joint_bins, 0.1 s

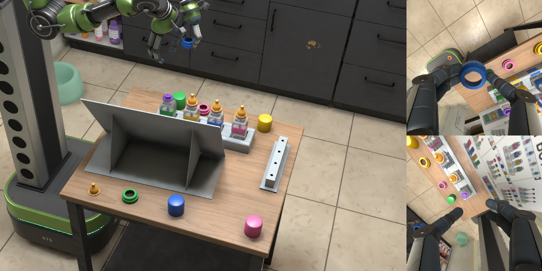R joints 0 9 112 36 -99 128, 523 -160 340, 0 0 -100, -43 -90 0, 39, tips 0 -28 145, 12 28 147, -12 27 147. L joints -6 -3 101 21 -64 146, 504 139 202, 0 0 -100, 81 -59 0, 41, tips 0 29 145, 12 -29 146, -12 -30 146. Torso joints 844. Base. Camera 1017 -1479 1299, -19 71 -68, 95 30 4

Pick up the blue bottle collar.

128 128 128 128 128 128 79 128 128 128 128 128 128 128 128 128 128 128 128 128 128 128 53 128 128 128 128 128 128 128 128 128 128 129 126 130
